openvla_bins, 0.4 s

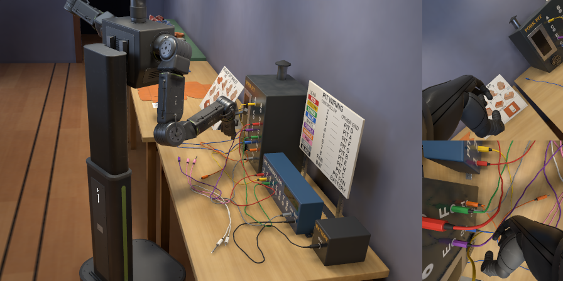R 112 -53 2048, 34 -5 94, -18 98 12, 13, tips 14 21 91, 15 58 92, 5 37 63, -8 34 56, -18 33 50. L -250 -391 2339, 28 84 47, -93 35 -7, 13, tips 14 -22 90, 14 -58 92, 5 -37 62, -8 -34 55, -18 -33 50. Base. Camera 994, 5 -91 -42

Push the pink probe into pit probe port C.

98 133 133 100 110 69 44 128 128 128 128 128 128 128 128 128 128 128 128 128 128 128 128 128 128 128 128 128 42 128 128 128 128 128 128 128 128 128 128 128 128 128 128 128 128 128 128
